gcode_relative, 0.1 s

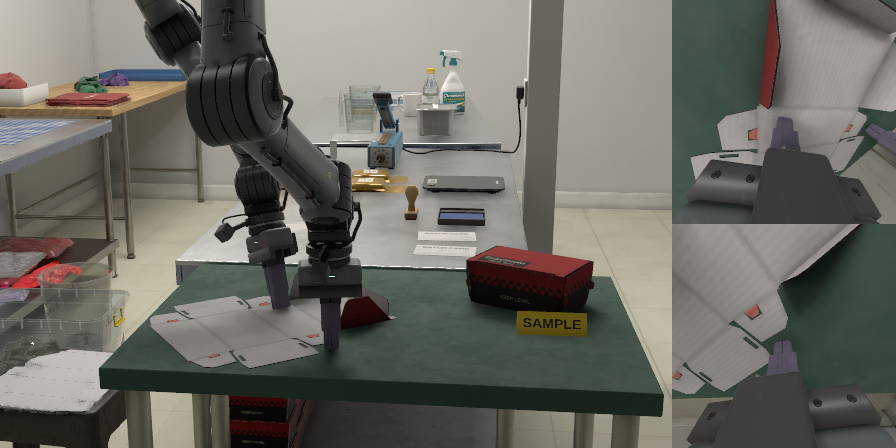R 207 -202 18, 0 -2 -100, 83 -55 1, 0. L 247 7 15, -3 -36 -93, -10 -93 36, 0. Base. Camera -600 -1349 551, 56 79 -24, 81 -58 -1

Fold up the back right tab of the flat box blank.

T1 G91 G1 X0.1 Y-0.4 Z-1.4 A0.0 B0.0 C0.0 S5.0
